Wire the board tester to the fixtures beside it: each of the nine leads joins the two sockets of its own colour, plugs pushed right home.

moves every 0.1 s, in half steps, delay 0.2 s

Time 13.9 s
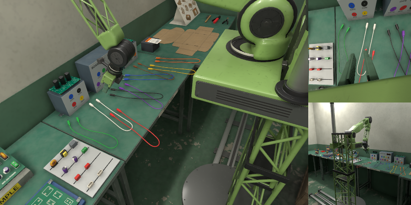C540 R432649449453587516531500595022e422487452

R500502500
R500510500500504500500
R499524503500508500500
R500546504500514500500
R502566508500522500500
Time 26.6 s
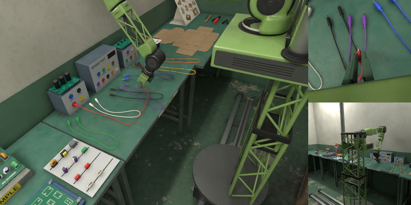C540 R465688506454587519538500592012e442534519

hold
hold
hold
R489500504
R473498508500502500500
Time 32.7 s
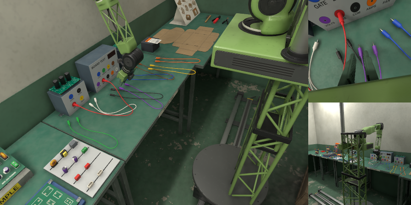C540 R438686514458586528555500584022e439519506

R493526504
R489542506500498500500
R488550507499498498493
R491540505
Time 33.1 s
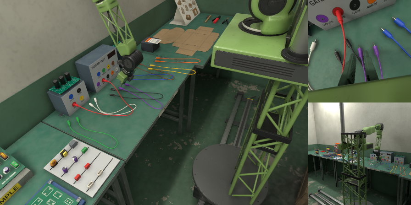C540 R437692515458587528554499584022e438524507

R493520504
R498508501
hold
hold
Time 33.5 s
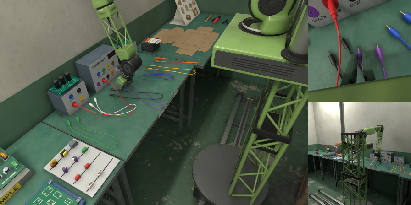C540 R435697516459587527554499584015e438529507

R500498500501500502485
hold
hold
hold
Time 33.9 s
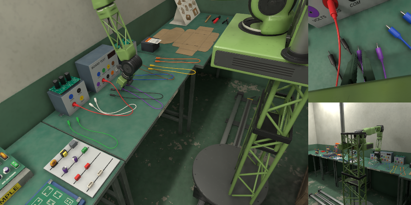C540 R435696516458586528554499584012e438529507

hold
hold
R500490496
R498476492
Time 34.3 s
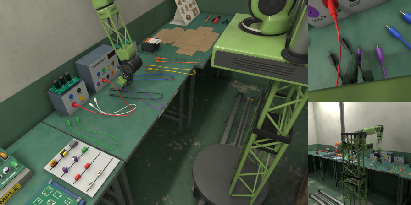C540 R435696515458586528554499584011e438529507

R494454485500498500500
R486440478499496498500
R462444480499496498500
R437464484500494500500
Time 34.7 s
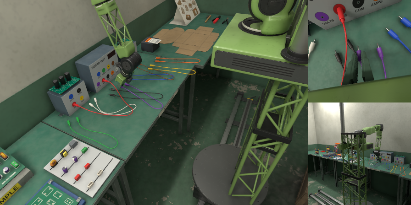C540 R434688512458587527553500585011e438520504

R417486490500494500500
R413500495500494500500
R426510497
R445514500
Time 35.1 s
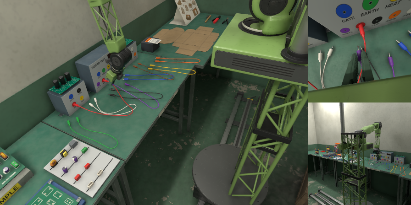C540 R416683510457587525549499587011e437513497

R467510502500498500500
R485504501
R494502501
hold
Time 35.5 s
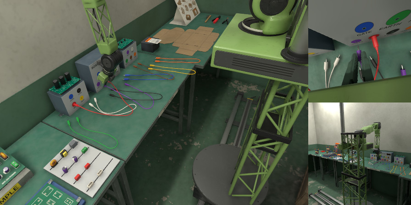C540 R409685510457587524548499588011e436515495

hold
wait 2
R496500502
R492500507499498503500
R489500508
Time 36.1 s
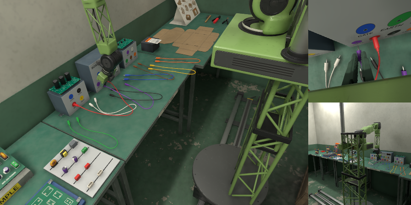C540 R409686510457587524548499588011e436515495

R486500508
R483500507
R481500511
R481500511
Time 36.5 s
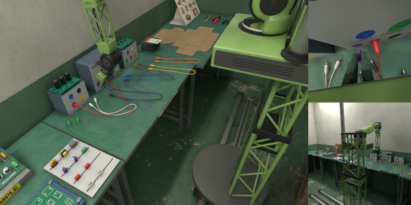C540 R407686512456586524548500588012e436515496

R481500511
hold
R484500509
hold
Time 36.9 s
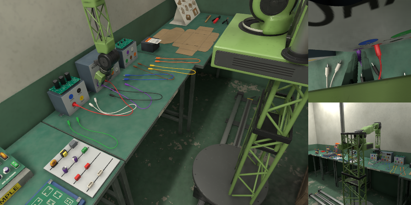C540 R404686513457587523547500588012e437515497

hold
R495498503
R500500500501502502510
R500500500501502502508
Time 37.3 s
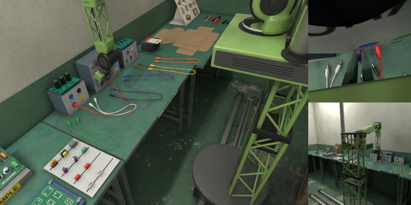C540 R404686513457587523547500588012e437515497

hold
hold
R502498499
R510488497
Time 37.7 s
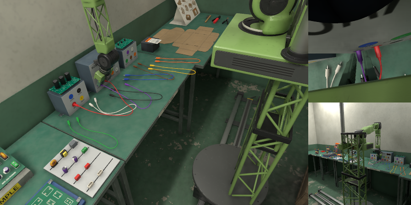C540 R404686513456587524548500588020e436515497

R520478496
R545480503
R569490515500502500500
R590502524500504500500
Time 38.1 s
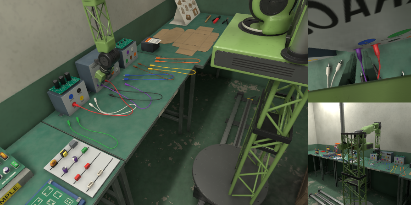C540 R407682512456587524548500588020e438512498

R600510530500504500503
R604514532500504500500
R601514531500504500500
R587512526
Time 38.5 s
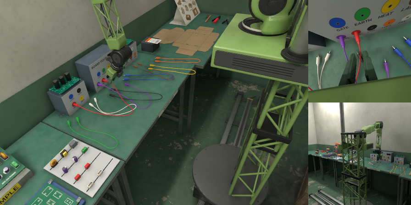C540 R430684519457586525551500586023e441515510

R568510520500502500500
R542506514
R522502506
hold
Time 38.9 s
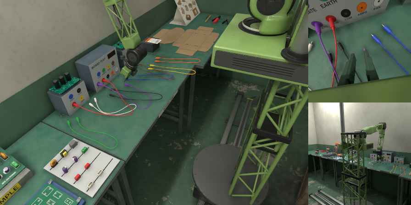C540 R445686523457586526552501585023e445519520

hold
R500500500
hold
R500502500500502500500
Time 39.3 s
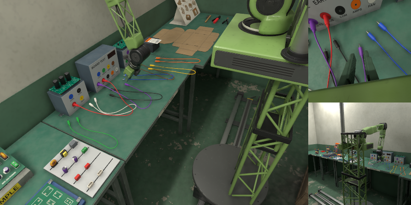C540 R446686523457586526552500585023e445520521

R496514502
R494528506501502497500
R489546508
R487554509500502500495
R490542508
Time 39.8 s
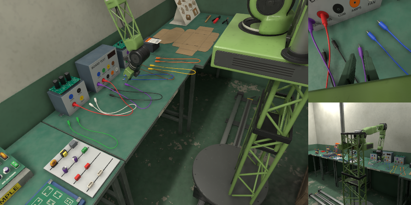C540 R445690524458587527553500585023e444525521

R496524505500500500500
hold
hold
R500500500500500500483
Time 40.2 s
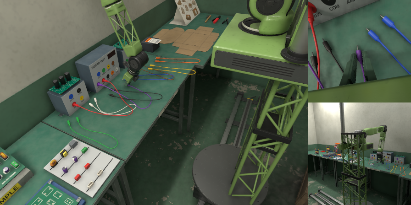C540 R443698526458587527554500584018e444531522

hold
hold
hold
hold
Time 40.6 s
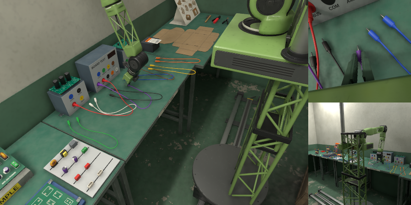C540 R443698526458587527554500584012e444531522

hold
R505488502
R511474508
R515460528
R517456552500498500500
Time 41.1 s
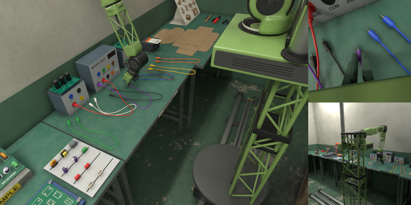C540 R444696526458587527553500584012e445528523

R514460576
R509466595500496500500
R508470603
R506468604500498500500
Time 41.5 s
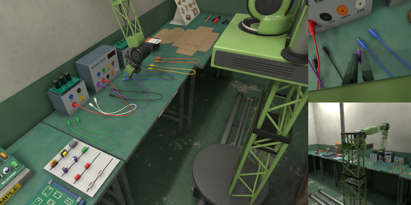C540 R447686542458587526552499585012e455518537

R508468603500498500500
R508468603500496500500
R508468603
R506468599500498500500
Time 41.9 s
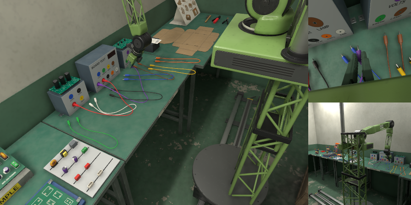C540 R449680561457587525551500586012e469510554

R506472586500498500500
R505480568500498500500
R502488542
R502492520
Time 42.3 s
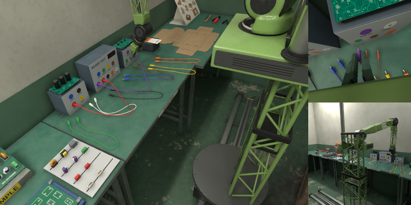C540 R450674581457587524549500587012e481504564

R500496509
hold
hold
hold
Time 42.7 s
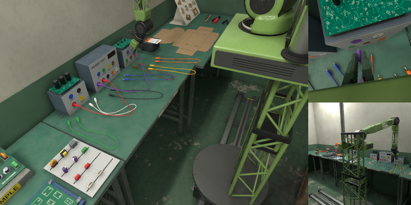C540 R451673586457587524549500587012e483503565

R494500501
R486502503500498500500
R485502506
R486500508
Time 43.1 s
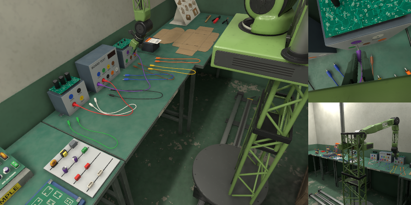C540 R449673586456587524548500588012e482503565

R484498509
R482500510
R481500511
R481500511
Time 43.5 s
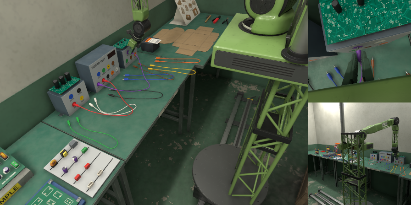C540 R446673588457587524548500588012e482503564

R482500510
hold
hold
hold
R495500503
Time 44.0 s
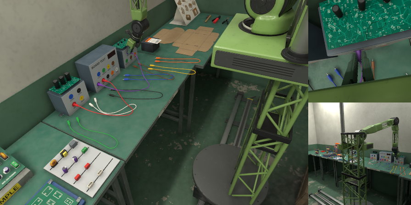C540 R445673588458587523548500588012e481503564

R500500500502500504510
R500500500502500504507
hold
R499500498500500500500
R502498499
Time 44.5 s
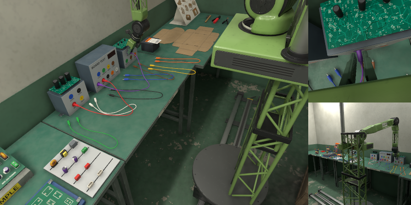C540 R445673588456587524548500588019e481503564

R507486496
R514474492
R518468490
R516470491
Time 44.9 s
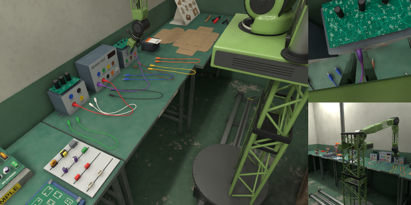C540 R446670587456587524548500588019e482500564

R509482495
hold
hold
hold
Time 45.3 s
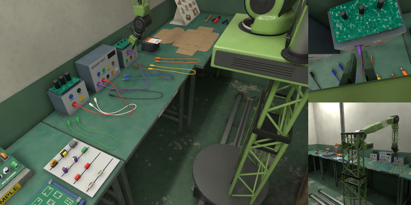C540 R449666586456587524548500588019e484496563

hold
B500491500
R500500500 B500477500
B500463500
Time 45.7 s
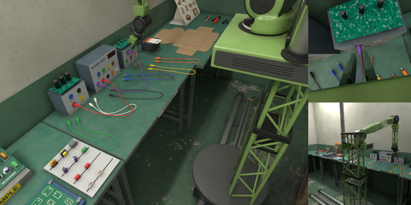C540 R449666588456587524548499588019e484496564

B500458500
B500462500
B500474500
hold
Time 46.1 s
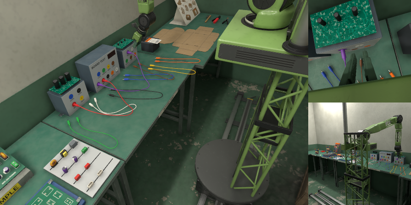C540 R457666602456587524548500588019e492496579

hold
hold
hold
hold
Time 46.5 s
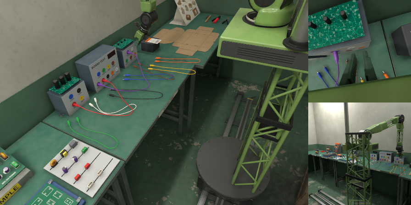C540 R458666603456587524548500588019e493496581

hold
R503508494500502500503
R506518485500504500500
R510536472500508500500
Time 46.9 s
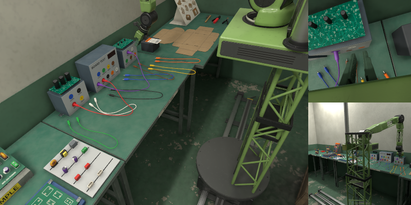C540 R458667603456587524548500588022e493497581

R515548460500510500500
R517560452500512500500
R518562449500514500500
R515552457500512500500
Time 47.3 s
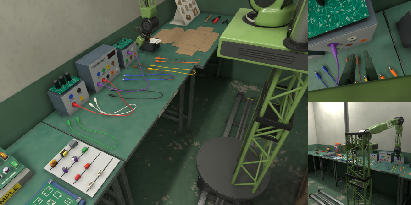C540 R461676595458587527554500584022e487506579

R512538468500510500500
R507524480
R501512490
R501502497
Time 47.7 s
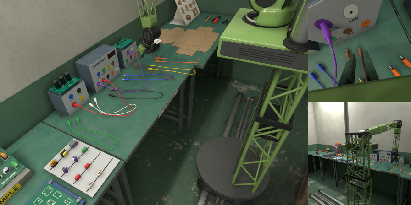C540 R464686588460587530560500580022e481515576

hold
hold
hold
R497514504500502500500
R494530506
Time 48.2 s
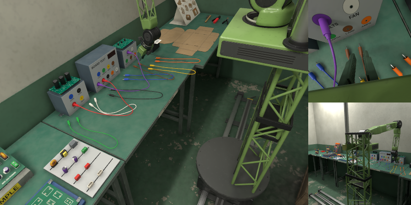C540 R464686588460587530560500580022e481516576

R489548508
R486554512502502499495
R490542510
R495524503500500500500
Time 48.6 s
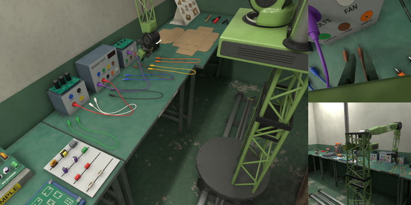C540 R462695590461587531562500579021e479525576

hold
R500502500
R500500500500500500483
R500500500
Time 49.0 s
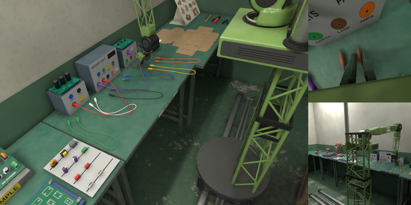C540 R461698590461587531562500579014e479528577

hold
hold
hold
hold
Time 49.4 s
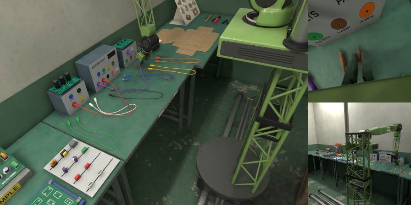C540 R461698590461587531562500579012e479528577

R500490500498498501500
R502478499495496503500
R502456499492492507500
R502436499487488509500
R503422501482486510500
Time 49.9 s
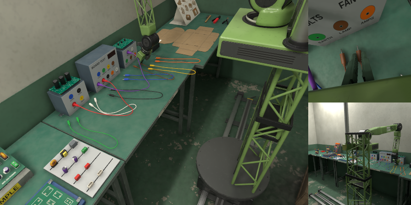C540 R461694590459587528560502580012e482523578

R503420501482486510500
R502434499487488509500
R501450497490490508500
R500470500493494504500
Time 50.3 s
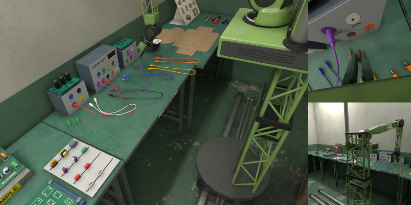C540 R462677590450586513550516585012e491507584

R498486501496496502500
R498496501498498501500
hold
hold
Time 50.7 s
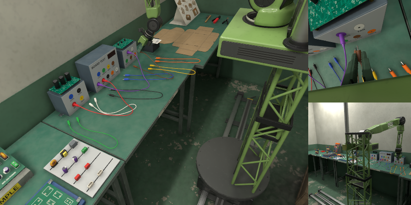C540 R462673590448585509547520586012e494503585

hold
R494508501
R488520502
R475538504
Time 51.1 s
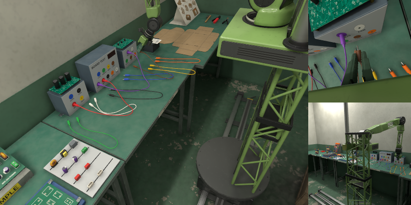C540 R461673590448585508547520586012e494504585

R468552504
R468552504
R473542505
R484526504
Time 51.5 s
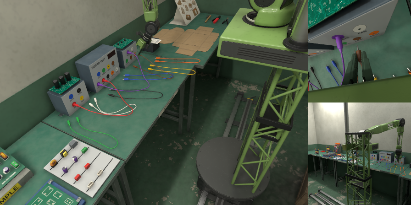C540 R455683591448585508547520586012e490514584

R492512502501500502500
hold
R500502500
hold
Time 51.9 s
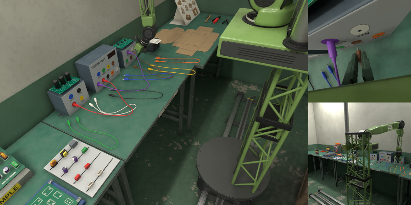C540 R453687591448585509547520586012e488518584

R500500500
hold
hold
R495500503
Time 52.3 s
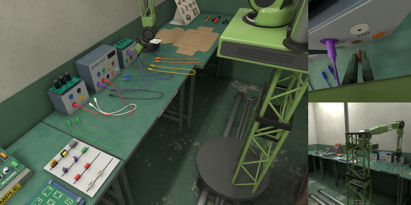C540 R453687591447585509547520586012e488518584

R489498506
R488498507
R486500508
R484500509
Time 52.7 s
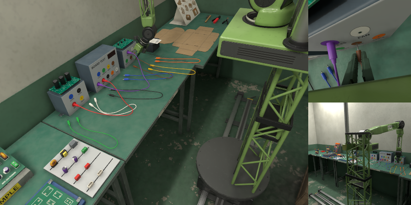C540 R451686592447585509547520586012e488517583

R481498511
R479498511500500500500
R479498511
hold
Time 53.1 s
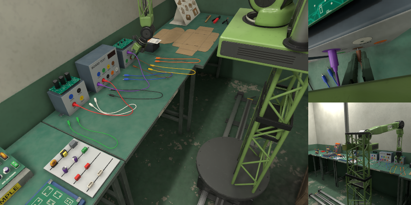C540 R449687593448585508547520586012e487517583

hold
R493498504
R498498501502502504510
R500498500502500504507
